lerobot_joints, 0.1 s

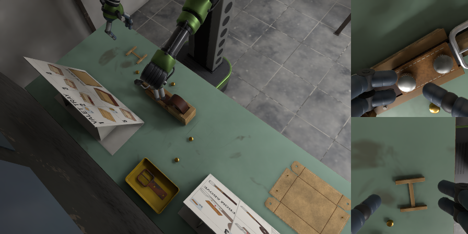R joints -27 -11 103 -19 -58 -149, 427 -80 128, -2 0 -100, -100 -2 2, 69, tips 0 -43 145, 12 42 146, -12 42 146. L joints 9 17 57 28 -100 46, 502 238 46, 1 2 -100, -55 -83 -3, 27, tips 0 23 130, 12 -21 131, -12 -21 131. Torso joints 811. Base. Camera 757 661 903, -23 -31 -92, -70 71 -6
{"right_j1.pos": -26.6, "right_j2.pos": -10.6, "right_j3.pos": 102.9, "right_j4.pos": -18.8, "right_j5.pos": -57.7, "right_j6.pos": -149.3, "right_grip.pos": 54, "right_thumb_x.pos": 0.0, "right_thumb_y.pos": -43.4, "right_thumb_z.pos": 145.2, "right_index_x.pos": 11.5, "right_index_y.pos": 42.2, "right_index_z.pos": 146.3, "right_middle_x.pos": -11.5, "right_middle_y.pos": 42.4, "right_middle_z.pos": 146.3, "left_j1.pos": 8.7, "left_j2.pos": 16.7, "left_j3.pos": 57.0, "left_j4.pos": 27.8, "left_j5.pos": -100.4, "left_j6.pos": 46.3, "left_grip.pos": 21, "left_thumb_x.pos": 0.0, "left_thumb_y.pos": 22.8, "left_thumb_z.pos": 129.7, "left_index_x.pos": 11.5, "left_index_y.pos": -21.3, "left_index_z.pos": 130.9, "left_middle_x.pos": -11.5, "left_middle_y.pos": -21.5, "left_middle_z.pos": 130.9, "t1.pos": 810.9, "forward.pos": 0.0, "left.pos": 0.0, "turn_left.pos": 0.0}

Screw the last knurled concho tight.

{"right_j1.pos": -26.6, "right_j2.pos": -10.6, "right_j3.pos": 102.9, "right_j4.pos": -18.8, "right_j5.pos": -57.7, "right_j6.pos": -149.3, "right_grip.pos": 55, "right_thumb_x.pos": 0.0, "right_thumb_y.pos": -43.7, "right_thumb_z.pos": 145.2, "right_index_x.pos": 11.5, "right_index_y.pos": 42.5, "right_index_z.pos": 146.3, "right_middle_x.pos": -11.5, "right_middle_y.pos": 42.3, "right_middle_z.pos": 146.2, "left_j1.pos": 11.2, "left_j2.pos": 8.9, "left_j3.pos": 67.7, "left_j4.pos": 39.1, "left_j5.pos": -82.3, "left_j6.pos": 77.8, "left_grip.pos": 21, "left_thumb_x.pos": 0.0, "left_thumb_y.pos": 22.7, "left_thumb_z.pos": 129.8, "left_index_x.pos": 11.5, "left_index_y.pos": -21.8, "left_index_z.pos": 130.8, "left_middle_x.pos": -11.5, "left_middle_y.pos": -21.6, "left_middle_z.pos": 130.8, "t1.pos": 810.9, "forward.pos": -0.1, "left.pos": 0.0, "turn_left.pos": 0.0}
